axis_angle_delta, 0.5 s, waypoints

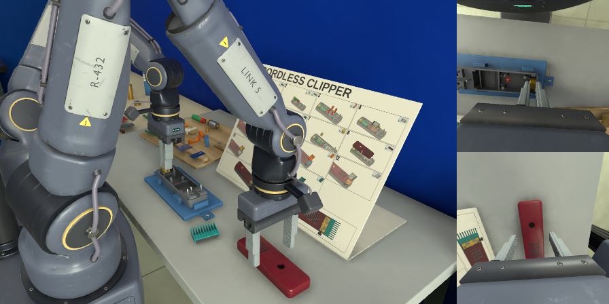R 348 -299 40, 0 0 -100, -100 2 0, 68. L 338 94 47, -10 0 -100, 0 100 0, 11. Base. Camera 17 -665 469, 50 74 -44, 82 -57 -3

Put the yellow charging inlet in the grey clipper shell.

right position: 0.0 0.1 0.0
left position: -0.3 -0.1 -0.4; rotation: -0.03 -1.00 -0.01 5.5; gripper: 0.7
base: 0.0 0.0 0.1
